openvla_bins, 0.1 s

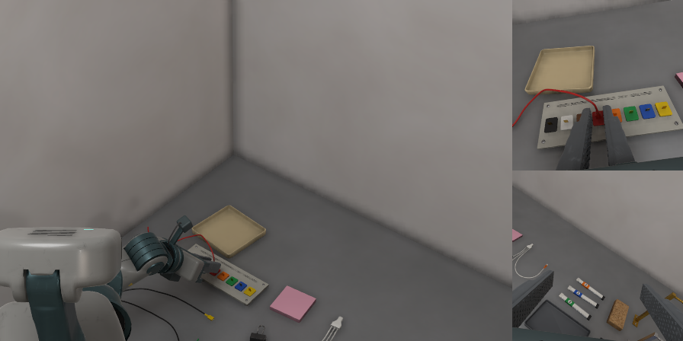R 312 311 1294, 34 -6 94, 94 -3 -34, 128. L -104 215 1941, 45 18 87, 79 38 -48, 17. Camera 2207, 1 -79 -61

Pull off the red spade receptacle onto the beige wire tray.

128 128 128 128 128 128 255 129 128 130 128 128 128 34
